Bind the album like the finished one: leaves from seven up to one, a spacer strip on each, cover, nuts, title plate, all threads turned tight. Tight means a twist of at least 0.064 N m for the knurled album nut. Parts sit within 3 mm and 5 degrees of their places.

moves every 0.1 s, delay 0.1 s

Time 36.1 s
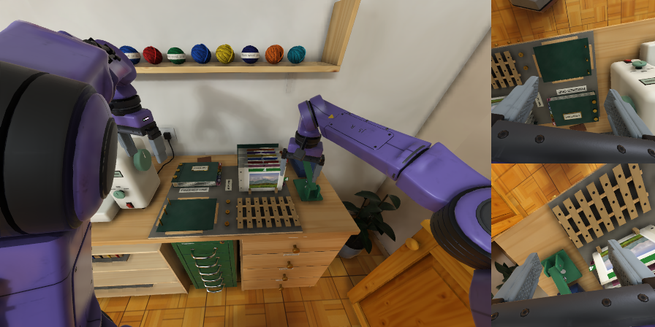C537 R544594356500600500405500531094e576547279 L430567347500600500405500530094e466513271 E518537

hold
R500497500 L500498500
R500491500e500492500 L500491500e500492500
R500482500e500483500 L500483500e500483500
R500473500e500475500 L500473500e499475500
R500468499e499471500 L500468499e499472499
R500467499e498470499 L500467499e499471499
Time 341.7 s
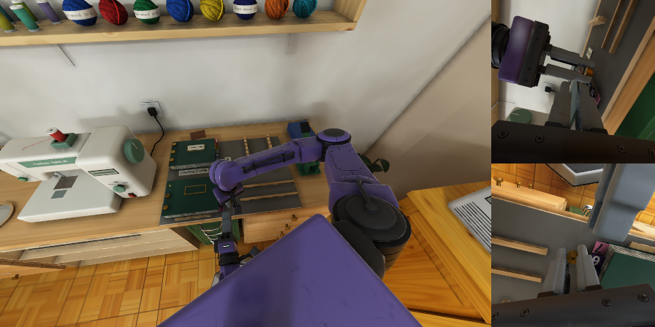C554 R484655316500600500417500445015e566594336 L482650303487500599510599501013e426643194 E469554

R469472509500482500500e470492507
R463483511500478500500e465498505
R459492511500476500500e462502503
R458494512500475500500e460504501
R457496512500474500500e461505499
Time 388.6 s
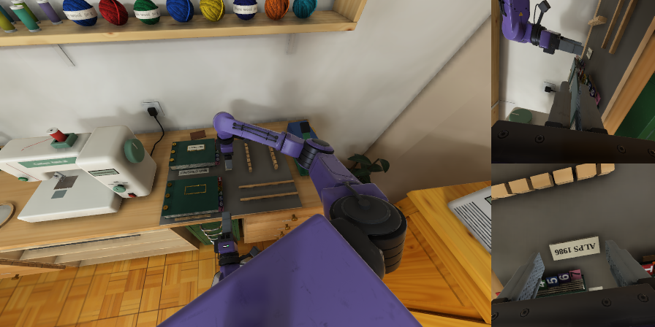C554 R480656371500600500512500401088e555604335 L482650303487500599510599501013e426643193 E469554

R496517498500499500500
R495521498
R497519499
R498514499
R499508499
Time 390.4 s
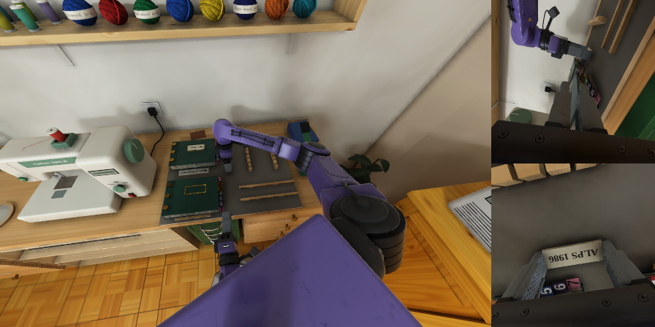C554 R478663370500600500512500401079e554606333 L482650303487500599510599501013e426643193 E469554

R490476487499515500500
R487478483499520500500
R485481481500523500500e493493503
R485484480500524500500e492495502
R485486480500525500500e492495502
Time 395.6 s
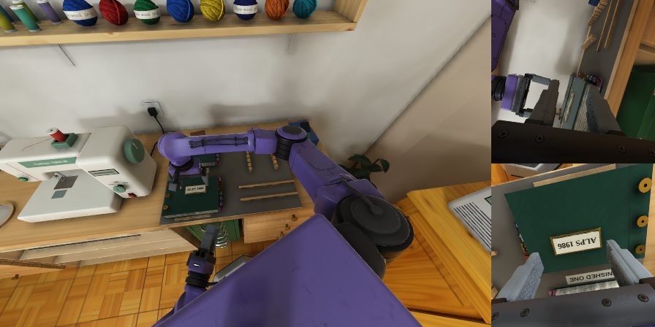C554 R450640329500600500401500488090e533592337 L472647289522500597510599497040e398626186 E469554

R534452485 L493498490501507500500
R528466488 L497499495501504500500
R519479491
hold
R504496498
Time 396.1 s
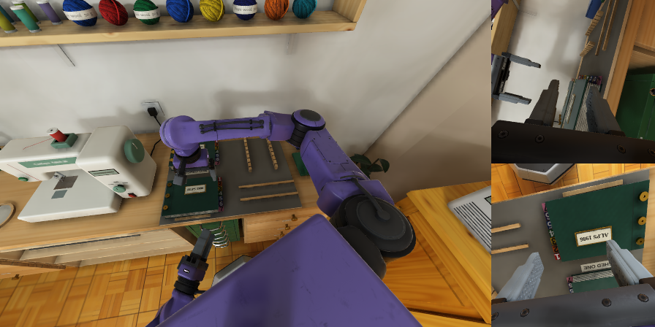C554 R460625325499600500401499488090e542581341 L469646286530500595510599497040e391618184 E469554

hold
hold
hold
hold
hold
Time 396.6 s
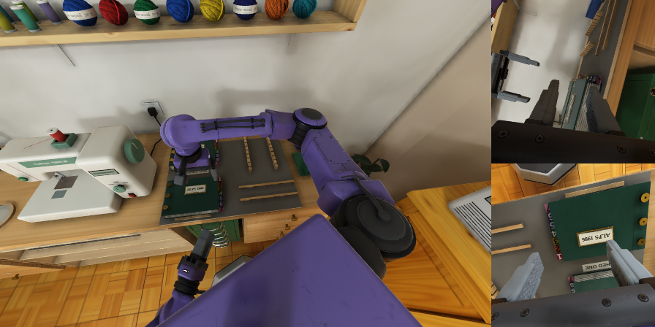C554 R461624325500600500401500488090e542580341 L469646286531500595510599497040e391618184 E469554

hold
hold
hold
hold
hold
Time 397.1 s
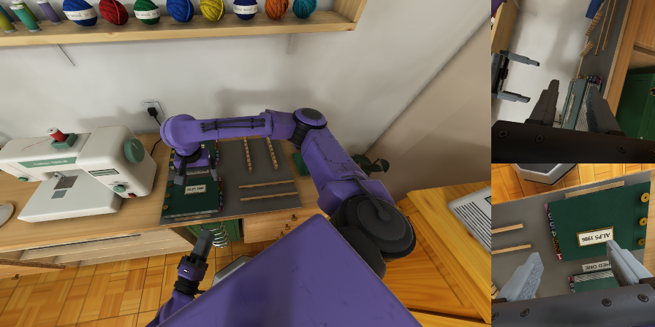C554 R461624325500600500401500488090e542580341 L469646286531500595510599497040e391618184 E469554

done
